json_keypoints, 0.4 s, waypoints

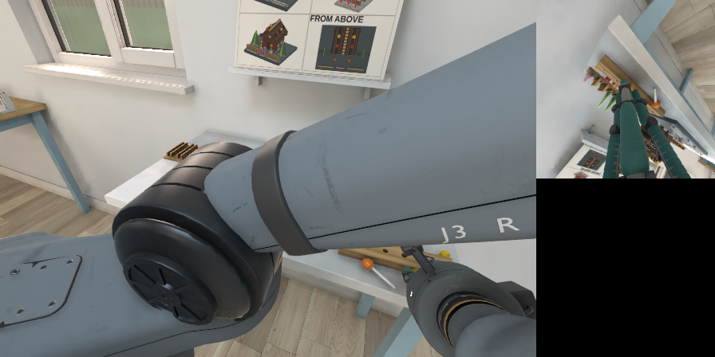R 408 -372 860, 81 -3 -59, -59 2 -81, 22. Base. Camera 48 -207 1248, 77 29 -56, 36 -93 1
{"arm": {"points": [311.4, -369.0, 931.1, 420.5, -372.8, 877.0, 395.7, -372.0, 843.2]}, "base": [0.0, 0.0, 0.000]}

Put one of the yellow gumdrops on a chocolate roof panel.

{"arm": {"points": [338.7, -349.8, 999.0, 438.9, -330.6, 932.9, 412.7, -332.8, 904.1]}, "base": [0.0, -0.1, 0.000]}
